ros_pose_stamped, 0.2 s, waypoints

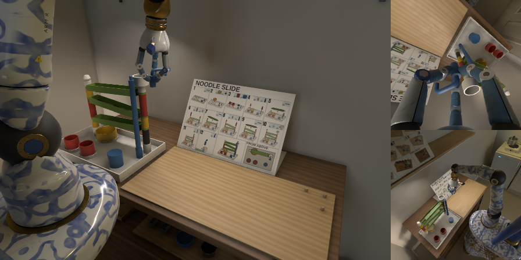R 475 33 346, 3 20 -98, -2 98 20, 14, tips 0 -15 145, 13 7 145, -14 7 145. Base. Camera -151 -484 554, 78 45 -44, 50 -87 0
pose: {position: {x: 0.4746, y: 0.0331, z: 0.3464}, orientation: {x: -0.010, y: 0.995, z: 0.099, w: 0.017}}
gripper: {position: 0.0143}
thumb: {thumb_x: 0.0000, thumb_y: -0.0152, thumb_z: 0.1453}
index: {index_x: 0.0131, index_y: 0.0071, index_z: 0.1452}
middle: {middle_x: -0.0135, middle_y: 0.0075, middle_z: 0.1452}
base: {forward: 0.0000, left: 0.0000, turn_left: 0.000}

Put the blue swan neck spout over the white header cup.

pose: {position: {x: 0.4730, y: 0.0799, z: 0.3673}, orientation: {x: -0.126, y: 0.987, z: 0.100, w: 0.005}}
gripper: {position: 0.0000}
thumb: {thumb_x: 0.0000, thumb_y: -0.0014, thumb_z: 0.1376}
index: {index_x: -0.0039, index_y: -0.0019, index_z: 0.1352}
middle: {middle_x: 0.0034, middle_y: -0.0014, middle_z: 0.1354}
base: {forward: 0.0004, left: 0.0005, turn_left: -0.001}
